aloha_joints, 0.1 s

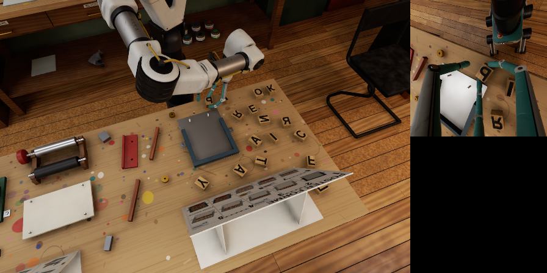R joints 81 22 -106 106 -92 95 -148, 299 -72 27, -25 -34 -91, 54 73 -42, 51, tips 0 -31 200, 27 18 200, -27 18 201. Torso joints 428. Base. Camera 821 -553 839, -41 36 -84, 70 72 -3
[1.406, 0.381, -1.853, 1.842, -1.597, 1.654, -2.583, 0.29, 0.000, -0.031, 0.200, 0.027, 0.018, 0.200, -0.027, 0.018, 0.201, 0.428, 0.000, 0.000, 0.000]

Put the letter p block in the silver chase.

[1.441, 0.390, -1.825, 1.873, -1.556, 1.685, -2.569, 0.28, 0.000, -0.030, 0.200, 0.026, 0.018, 0.200, -0.026, 0.018, 0.200, 0.428, 0.000, 0.000, 0.000]
